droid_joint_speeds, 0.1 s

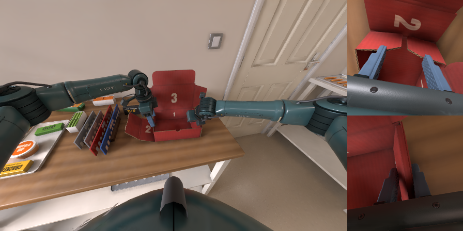R joints 84 34 -101 100 -130 64 -109, 558 -112 42, 55 5 -83, 13 -99 2, 23. L joints 88 30 -92 84 -87 79 -31, 523 103 82, 3 -14 -99, 100 9 1, 62. Torso joints 400. Base. Head 0 42. Camera 110 1 475, 74 0 -67, 0 -100 0

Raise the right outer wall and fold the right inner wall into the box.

[0.07, 0.03, 0.04, 0.06, 0.07, 0.06, -0.03, 0.87, 0.00, 0.01, 0.00, 0.02, 0.00, 0.00, 0.01, 0.43, 0.001, 0.000, 0.000, 0.00, 0.00, 0.00]
